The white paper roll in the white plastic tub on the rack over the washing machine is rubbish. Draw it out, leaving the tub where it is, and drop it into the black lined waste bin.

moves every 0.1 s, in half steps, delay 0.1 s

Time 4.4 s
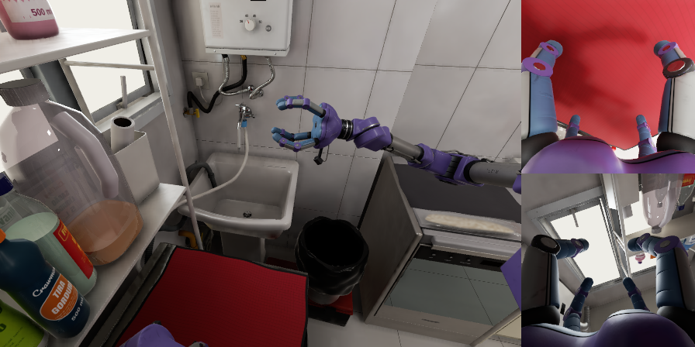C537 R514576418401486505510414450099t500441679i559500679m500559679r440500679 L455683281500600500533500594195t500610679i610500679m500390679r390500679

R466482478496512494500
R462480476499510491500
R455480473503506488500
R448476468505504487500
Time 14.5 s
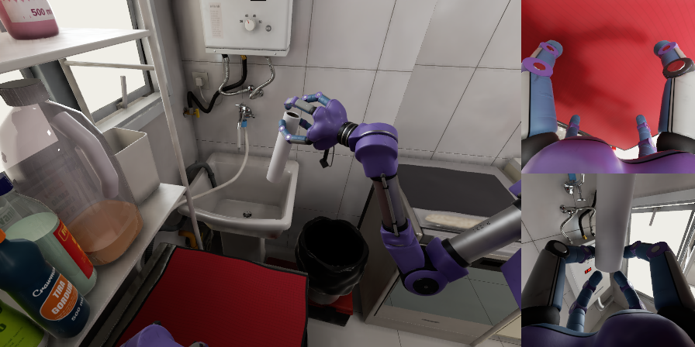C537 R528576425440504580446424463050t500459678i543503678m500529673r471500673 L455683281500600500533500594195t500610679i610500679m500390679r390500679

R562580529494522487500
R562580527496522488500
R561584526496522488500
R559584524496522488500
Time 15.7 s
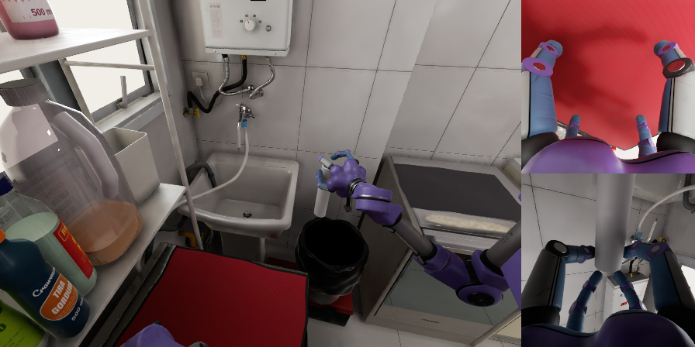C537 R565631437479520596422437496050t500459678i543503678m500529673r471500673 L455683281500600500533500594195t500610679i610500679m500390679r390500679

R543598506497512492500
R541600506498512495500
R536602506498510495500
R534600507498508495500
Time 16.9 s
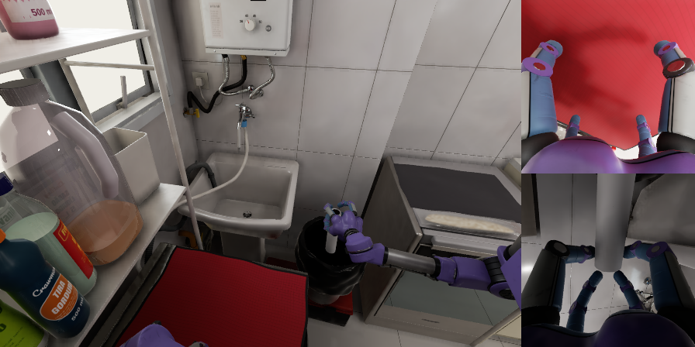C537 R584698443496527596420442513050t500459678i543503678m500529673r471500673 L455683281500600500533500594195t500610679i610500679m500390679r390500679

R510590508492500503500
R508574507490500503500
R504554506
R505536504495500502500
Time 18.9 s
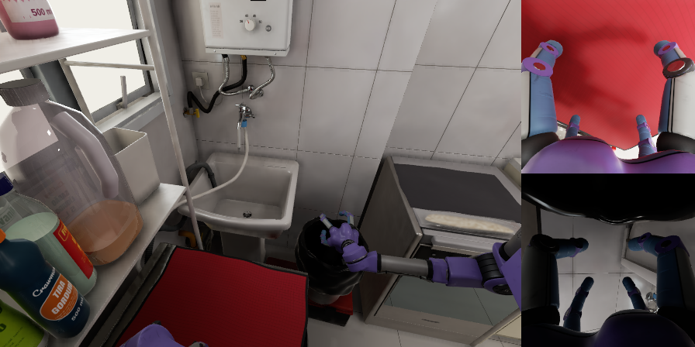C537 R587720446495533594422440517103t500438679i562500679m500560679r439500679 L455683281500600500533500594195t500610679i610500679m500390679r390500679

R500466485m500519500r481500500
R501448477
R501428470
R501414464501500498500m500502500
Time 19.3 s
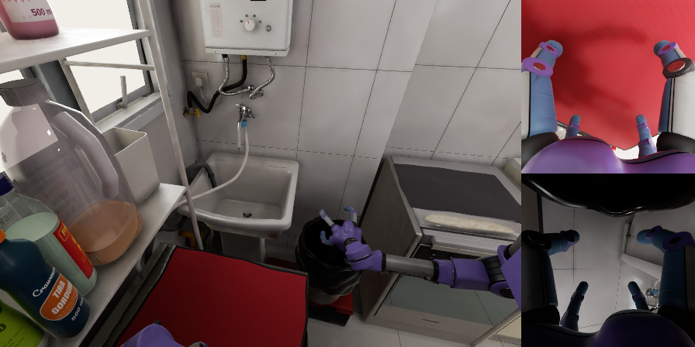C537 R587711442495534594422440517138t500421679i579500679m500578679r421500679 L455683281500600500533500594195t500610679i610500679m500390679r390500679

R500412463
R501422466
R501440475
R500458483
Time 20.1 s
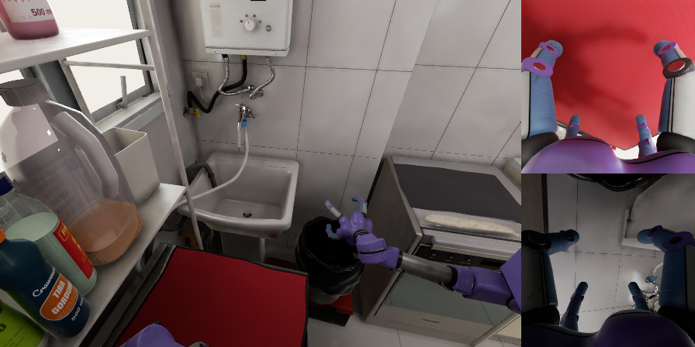C537 R587689432495534594421441517140t500420679i580500679m500580679r421500679 L455683281500600500533500594195t500610679i610500679m500390679r390500679

hold
hold
hold
hold
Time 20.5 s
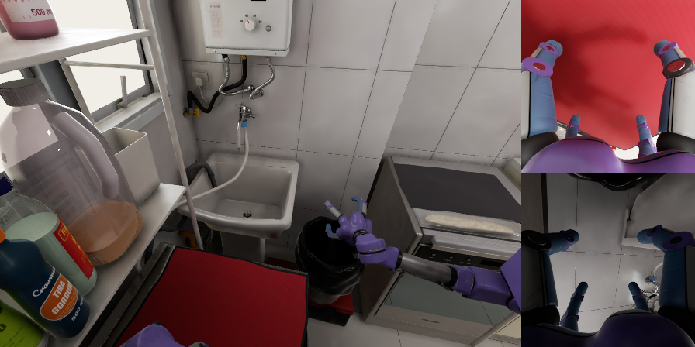C537 R587689432495533594421441517140t500420679i580500679m500580679r421500679 L455683281500600500533500594195t500610679i610500679m500390679r390500679

hold
hold
hold
hold
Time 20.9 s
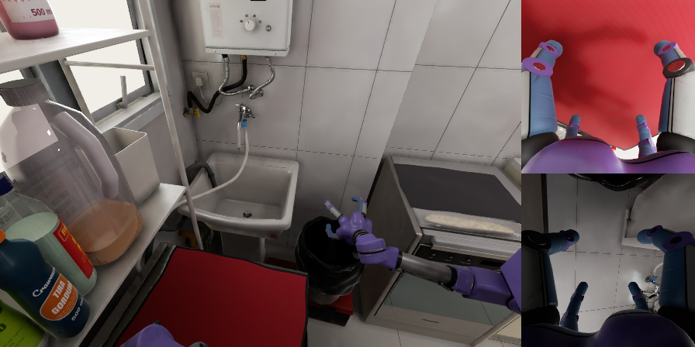C537 R587689432495533594421441517140t500420679i580500679m500580679r421500679 L455683281500600500533500594195t500610679i610500679m500390679r390500679

done
